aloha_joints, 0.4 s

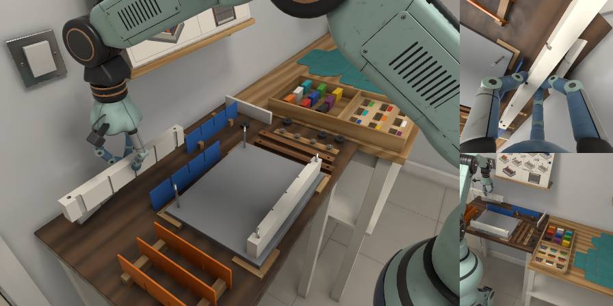R joints -13 38 70 -1 64 13, 586 141 143, 1 1 -100, 100 1 1, 15, tips 0 -23 146, 7 9 142, -8 9 142. Torso joints 279. Base. Camera 115 436 554, 46 -65 -61, -82 -57 -2
[-0.230, 0.664, 1.222, -0.021, 1.110, 0.228, 0.11, 0.000, -0.023, 0.146, 0.007, 0.009, 0.142, -0.008, 0.009, 0.142, 0.279, 0.000, 0.000, 0.000]

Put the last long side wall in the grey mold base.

[-0.180, 0.390, 1.667, -0.015, 0.943, 0.178, 0.00, 0.000, -0.007, 0.139, 0.001, -0.001, 0.137, -0.001, 0.000, 0.137, 0.279, 0.000, 0.000, 0.000]
